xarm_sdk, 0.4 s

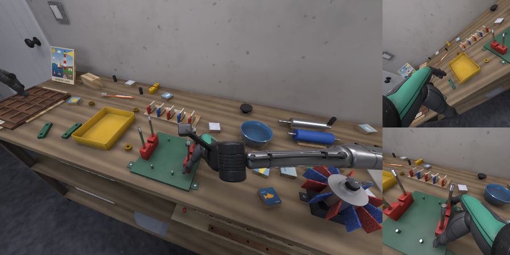R 444 -54 49, 22 46 -86, 90 -44 -1, 96, tips 15 -9 124, 24 102 125, 6 103 125, -10 39 64, -22 40 59. L 500 405 240, -1 0 -100, -90 43 1, 96, tips 15 12 123, 23 -106 124, 6 -106 125, -10 -40 66, -21 -39 60. Base. Head -7 36. Camera 138 -11 451, 73 -10 -67, -12 -99 1
right.set_servo_cartesian([444.4, -54.2, 49.4, -179.4, -30.6, 63.7])
right.set_gripper_position(850)
right.move_thumb(14.7, -9.0, 124.0)
right.move_index(24.1, 102.4, 125.4)
right.move_middle(6.0, 103.0, 125.2)
right.move_ring(-9.8, 39.2, 63.9)
right.move_little(-21.9, 39.7, 58.9)
left.set_servo_cartesian([499.8, 405.3, 240.0, 179.5, 0.1, -115.5])
left.set_gripper_position(850)
left.move_thumb(15.1, 12.3, 123.0)
left.move_index(23.2, -105.6, 124.3)
left.move_middle(6.0, -106.2, 125.3)
left.move_ring(-10.2, -39.9, 66.1)
left.move_little(-21.1, -39.2, 59.7)
base.move(0.0, 0.0, 0.0)
head.move(-7.0, 35.6)

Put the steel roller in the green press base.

right.set_servo_cartesian([444.7, -54.1, 73.4, -179.4, -30.6, 63.7])
right.set_gripper_position(849)
right.move_thumb(14.8, -8.5, 124.0)
right.move_index(24.0, 102.5, 125.7)
right.move_middle(6.1, 103.0, 125.2)
right.move_ring(-9.9, 39.8, 65.0)
right.move_little(-21.3, 39.2, 59.4)
left.set_servo_cartesian([499.9, 405.3, 240.0, 179.5, 0.1, -115.5])
left.move_thumb(15.1, 12.0, 123.1)
left.move_index(22.6, -105.7, 124.2)
left.move_middle(5.5, -106.2, 125.3)
left.move_ring(-10.2, -39.9, 66.3)
left.move_little(-21.1, -39.1, 60.3)
head.move(-7.1, 35.6)
